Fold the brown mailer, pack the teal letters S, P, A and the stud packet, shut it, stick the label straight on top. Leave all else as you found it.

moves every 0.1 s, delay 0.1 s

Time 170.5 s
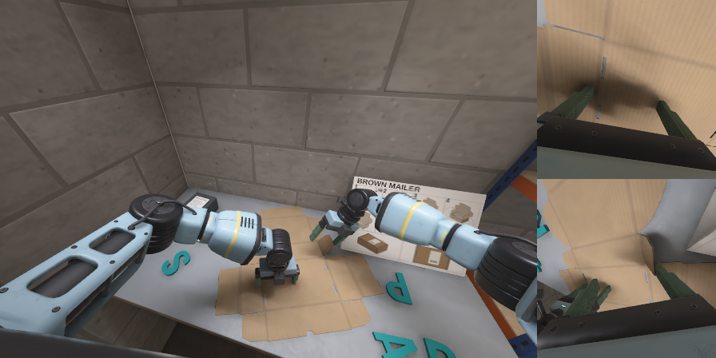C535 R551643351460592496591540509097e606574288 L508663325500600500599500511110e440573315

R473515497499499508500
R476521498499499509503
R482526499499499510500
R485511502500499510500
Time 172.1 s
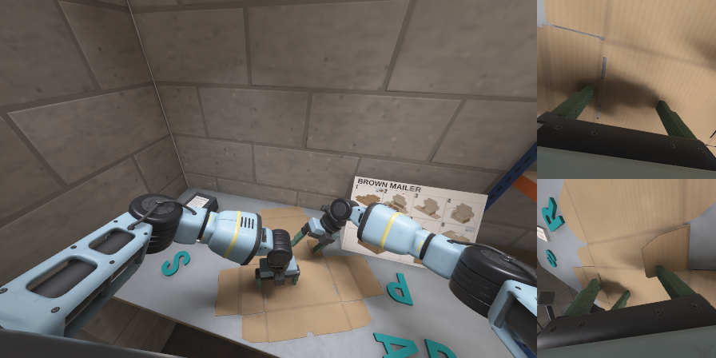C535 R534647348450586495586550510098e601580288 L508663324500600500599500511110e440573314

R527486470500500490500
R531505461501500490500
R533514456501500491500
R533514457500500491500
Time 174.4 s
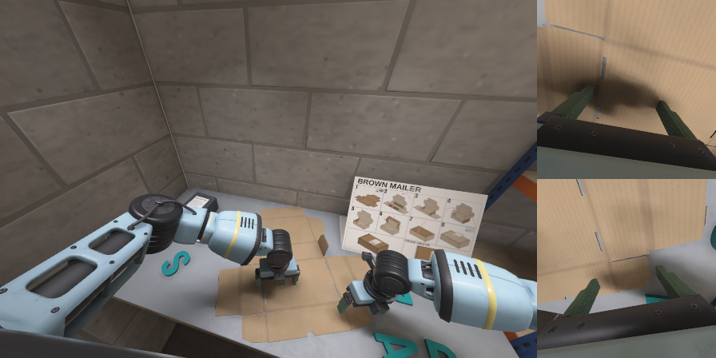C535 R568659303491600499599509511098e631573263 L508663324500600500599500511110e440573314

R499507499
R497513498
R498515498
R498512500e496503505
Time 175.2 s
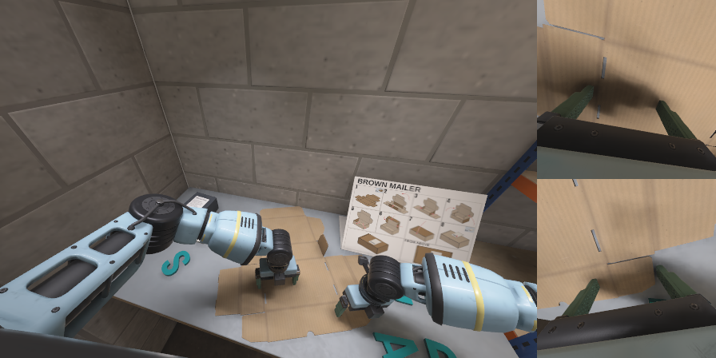C535 R567663303494600499599506511100e628575265 L508663324500600500599500511110e440573314

R492502500499499503500
R493499500
R495496500499500506500
R495492500500500509500
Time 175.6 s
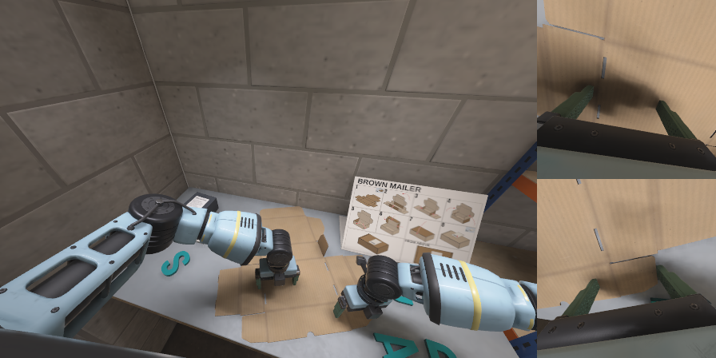C535 R566663302494600499599507511100e628575266 L508663324500600500599500511110e440573314

R495488500499500512500
R495486500499500513500
R495484500498500514500
R494483500498499515500
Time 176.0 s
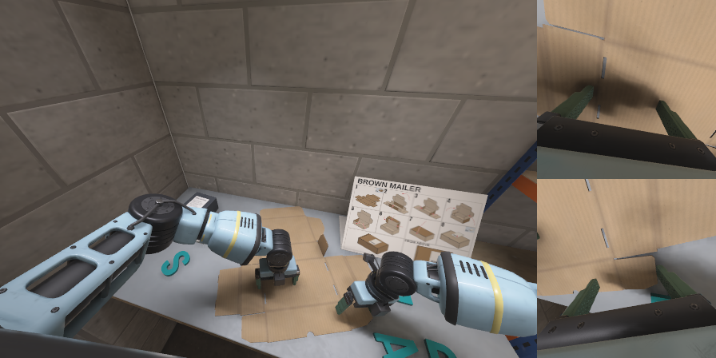C535 R566658302479598498597521511100e632573261 L508663324500600500599500511110e440573314

R493482500498499516500
R491482500498500515500
R486484500499500510500
R481486499
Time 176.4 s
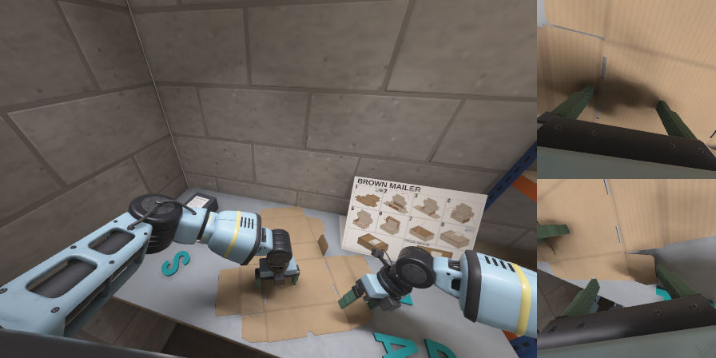C535 R564650302461592495591539510100e636570255 L508663324500600500599500511110e440573314

R476489498
R472494498
R470499497499499505500
R469504497499499507500e493507511
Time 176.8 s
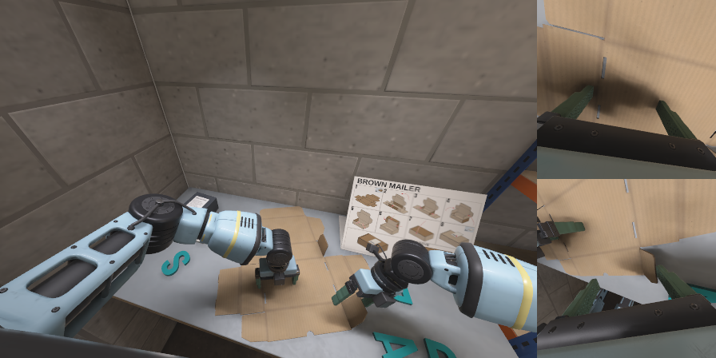C535 R557644302463593496592538510099e635569258 L508663324500600500599500511110e440573314

R470510497499499509500
R472516497499499511500
R476522498499499512500
R482527499499499511500
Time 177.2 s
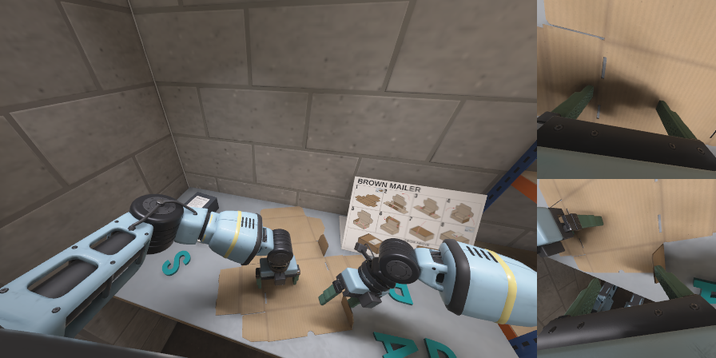C535 R547644300457590494590543509098e633570263 L509663324500600500599500511110e441573314

R484512501501500510500
R488510500501500508500
R491512500
R493513501
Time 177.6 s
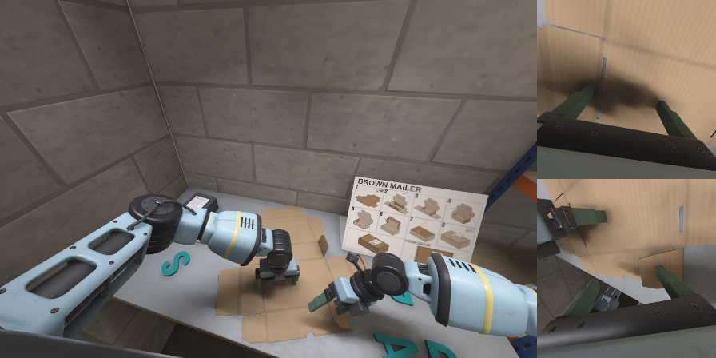C535 R540651299447584494584554510098e630577262 L508663324500600500599500511110e440573314

R494512501
R495509500
R497505500
hold
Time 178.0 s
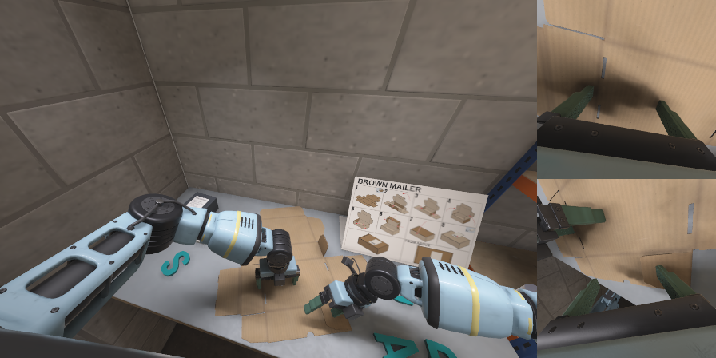C535 R538654299447584495584554510099e628579263 L508663324500600500599500511110e440573314

hold
R501490500499500498500 L499499500
R503477501500500494505 L497487502500500500497
R506464507501500490500e502476510 L489477514500500498500e484482504
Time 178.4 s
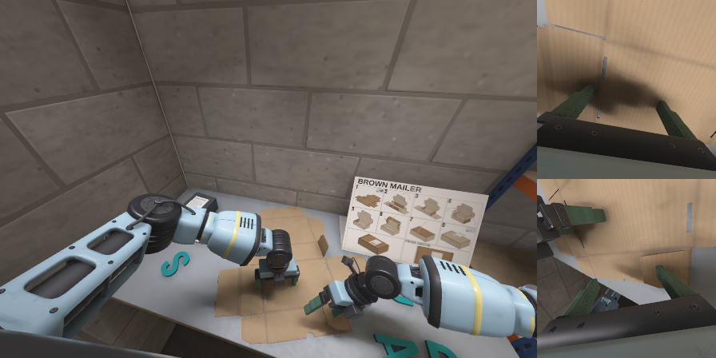C535 R538651298449586494585551509098e627579263 L507662323500600500599500511110e439572313

R508462512501500486503e497473517 L478477524500500497497
R509476526501500485500e487480524 L470487531500500497500
R510496541501500485503e478490530 L467496534500500497496
R510510548501500485500e472496532 L466500537500500497500
